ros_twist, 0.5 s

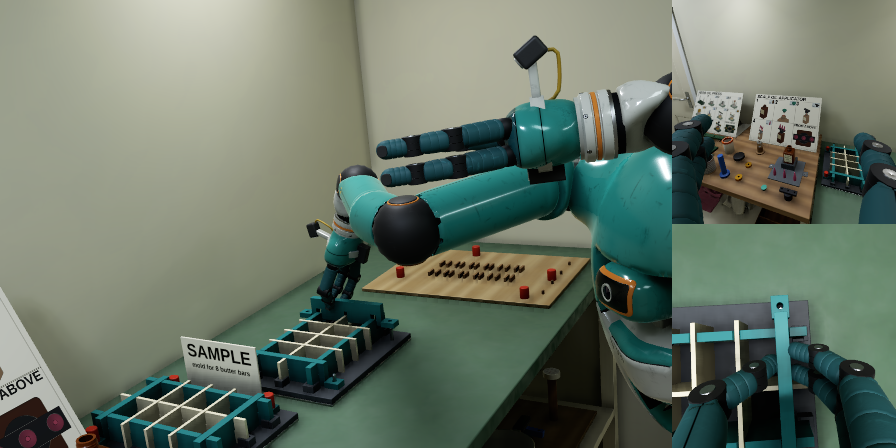R 406 -521 879, 20 -30 -93, -77 -63 3, 6, tips 0 -12 144, 12 11 146, -12 11 146. L 512 169 1260, 86 -50 -7, -51 -86 -8, 126, tips 0 75 145, 12 -74 147, -12 -74 147. Base. Camera 789 851 1394, -27 -93 -25, -94 31 -11

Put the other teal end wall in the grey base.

right_twist: {linear: {x: 0.000, y: 0.000, z: -0.026}, angular: {x: 0.00, y: 0.00, z: 0.00}}
right_gripper: {position: 0.000}
right_thumb: {thumb_x: 0.000, thumb_y: 0.000, thumb_z: 0.000}
right_index: {index_x: 0.000, index_y: 0.000, index_z: 0.000}
right_middle: {middle_x: 0.000, middle_y: 0.000, middle_z: 0.000}
left_twist: {linear: {x: 0.000, y: 0.000, z: 0.000}, angular: {x: 0.00, y: 0.00, z: 0.00}}
left_gripper: {position: 0.126}
left_thumb: {thumb_x: 0.000, thumb_y: 0.000, thumb_z: 0.000}
left_index: {index_x: 0.000, index_y: 0.000, index_z: 0.000}
left_middle: {middle_x: 0.000, middle_y: 0.000, middle_z: 0.000}
cmd_vel: {linear: {x: 0.000, y: 0.000}, angular: {z: 0.000}}
